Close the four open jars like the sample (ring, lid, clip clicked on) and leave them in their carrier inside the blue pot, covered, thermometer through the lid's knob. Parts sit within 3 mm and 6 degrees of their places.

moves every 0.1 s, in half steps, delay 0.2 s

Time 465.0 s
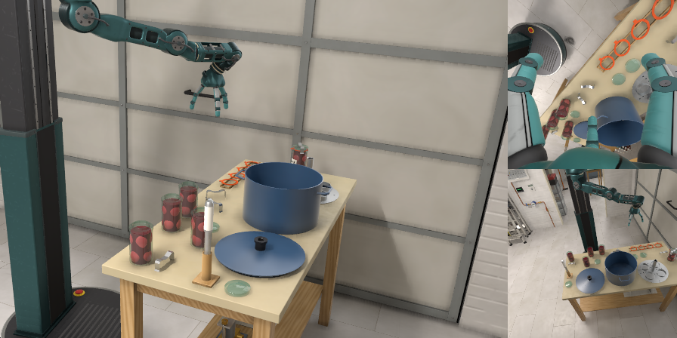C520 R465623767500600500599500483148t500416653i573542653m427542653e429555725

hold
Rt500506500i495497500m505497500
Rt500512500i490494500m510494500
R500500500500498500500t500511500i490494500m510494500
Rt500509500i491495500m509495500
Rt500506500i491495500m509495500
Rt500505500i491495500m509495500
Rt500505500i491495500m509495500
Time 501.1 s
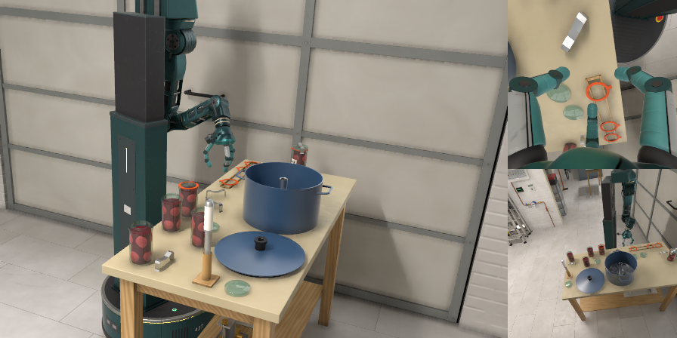C520 R478674738499600499459500591076t500454653i540523652m460523653e417643778

R542524596502446499500
R540524597503446498500
R541524599503446498500
R541524599502446499500
R542524596503446501500
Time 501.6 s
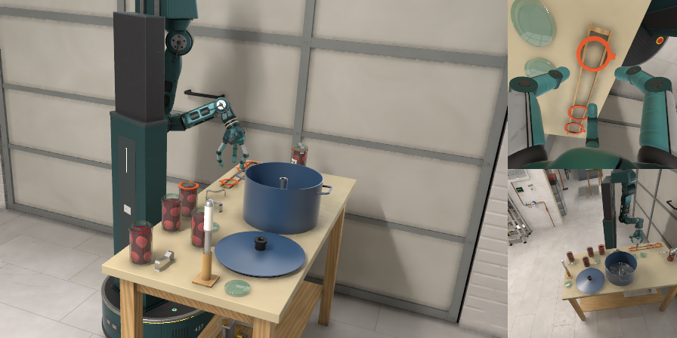C520 R490681767499600499416500554076t500454653i540523652m460523653e412643771

R542524596503444501500
R541522595502446499500
R535520582503456498500
R525514562504466500500
R514508534503482501500
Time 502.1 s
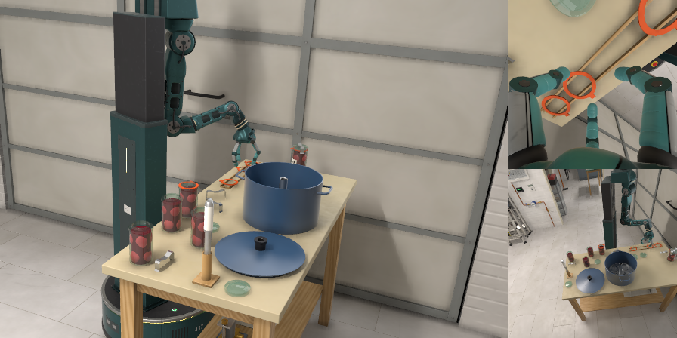C520 R499686790499600498400500510076t500454653i540523652m460523653e423644770

R506502510
R503500501502500499500
R500500500
R500504500
R499520503502500499500
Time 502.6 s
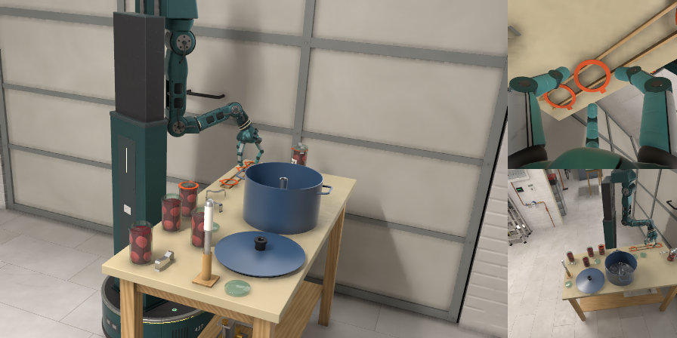C520 R503688799500600499400500494076t500454653i540523652m460523653e427644771

R498540504
R498544504
R498536501
R500520500
R500508500
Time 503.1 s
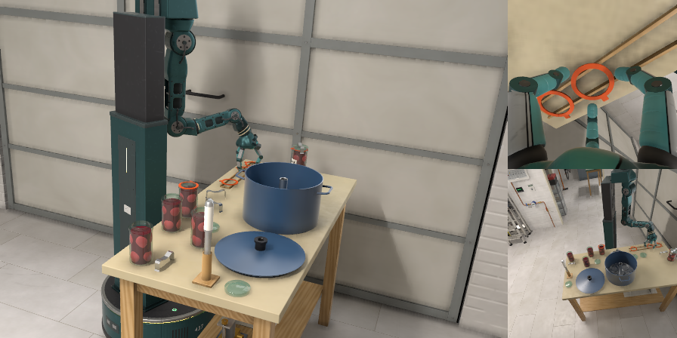C520 R503696800500600500400500494076t500454653i540523652m460523653e426644771

hold
hold
R499500498500498500500t500503500i498499500m503499500
Rt500508500i493496500m507496500
Rt500512500i490494500m511494500
Rt500501500i498499500m502499500
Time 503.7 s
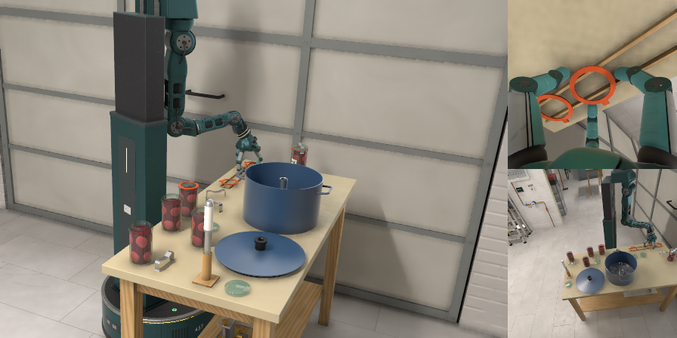C520 R503698800500600500400500493075t500454653i539523652m460523653e425644770

Rt500499499m501500499
hold
R500498500
R500492500500502500500t500501500
R499472491500504500500
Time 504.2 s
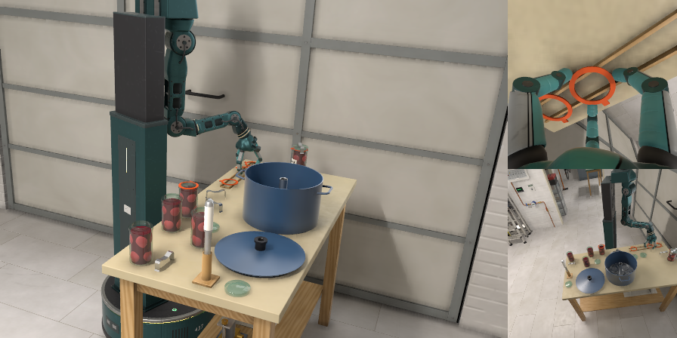C520 R503698800500600500400500493068t500458652i536521653m463521653e425644770

R496454474500508500500
R490454440500520500500
R485462410500532500500
R481470391500538500500
R478474384498542501500
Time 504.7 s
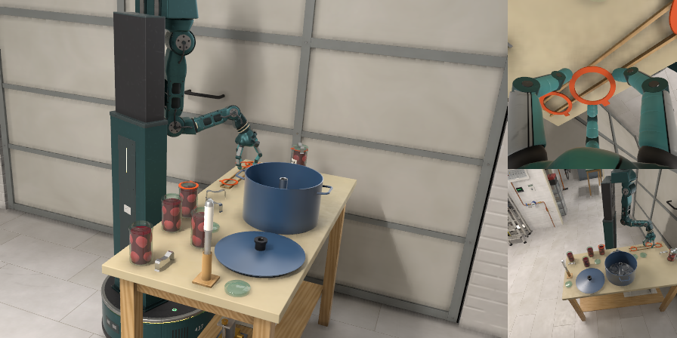C520 R502691795500600501400500499068t500458652i537521653m463521652e423644770

R479474381498542501500
R477474382498542501500
R476474383498542501500
R473474382498542501500
R470474382496542500500
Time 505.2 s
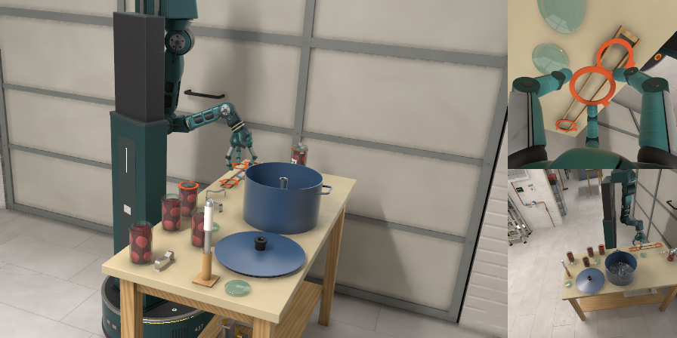C520 R496682762501600501408500539068t500458652i537521653m463521652e416643774

R468474383496542500500
R467474384498542501500
R462474384498542501500
R459474386497542502500
R456474386497542502500
